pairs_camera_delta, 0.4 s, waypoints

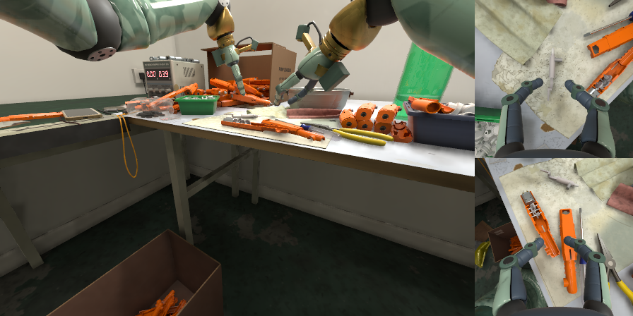R 84 -100 326, -38 40 83, 84 -21 49, 22, tips 0 -17 96, 0 16 97. L 11 -161 450, 34 86 39, 6 39 -92, 24, tips 0 18 96, 0 -17 97. Head 32 23. Camera 96, 0 -92 -39

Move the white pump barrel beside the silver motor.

R: position x=+0 y=+0 z=+0 thumb thumb_x=+0 thumb_y=+0 thumb_z=+0 index index_x=+0 index_y=+0 index_z=+0 | L: position x=+13 y=+51 z=+26 rotation rx=+0.4 ry=-0.5 rz=-0.2 thumb thumb_x=+0 thumb_y=+0 thumb_z=+0 index index_x=+0 index_y=+0 index_z=+0
